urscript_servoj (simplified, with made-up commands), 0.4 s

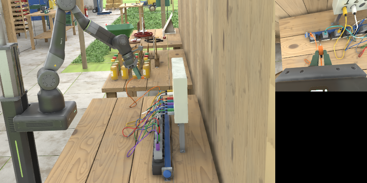R joints -21 27 100 -18 32 39, 563 88 244, 41 -2 -91, -8 -100 -1, 15. Torso joints 503. Base. Camera 717 -1882 794, -8 95 -31, 100 6 -7
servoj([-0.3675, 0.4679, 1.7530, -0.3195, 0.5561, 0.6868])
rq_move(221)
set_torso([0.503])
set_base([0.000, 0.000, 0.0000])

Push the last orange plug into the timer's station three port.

servoj([-0.1141, 0.5325, 1.6460, -0.1214, 0.5292, 0.2332])
rq_move(254)
